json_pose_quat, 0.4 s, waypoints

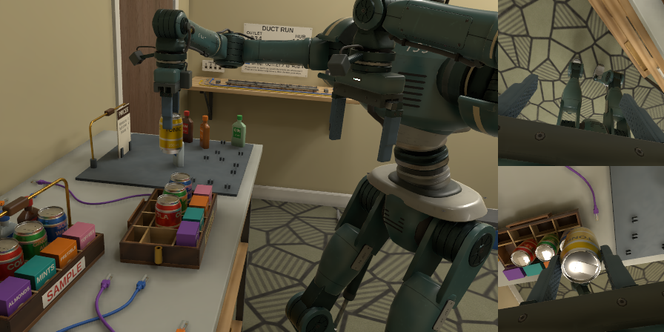R 504 -266 1037, 0 1 -100, -55 -84 0, 52. L 321 145 1092, 0 0 -100, 0 -100 0, 110. Base. Camera 836 671 1304, -47 -81 -35, -87 48 6
{"right": {"position": [0.504, -0.266, 1.037], "rotation": [0.002, -0.958, 0.287, 0.002], "gripper": 0.052}, "left": {"position": [0.321, 0.145, 1.092], "rotation": [0.000, 1.000, 0.001, 0.000], "gripper": 0.110}, "base": [0.000, 0.000, 0.000]}

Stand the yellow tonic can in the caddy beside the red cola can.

{"right": {"position": [0.550, -0.168, 1.037], "rotation": [0.003, -0.855, 0.519, 0.003], "gripper": 0.047}, "left": {"rotation": [0.001, 1.000, 0.001, 0.000]}}
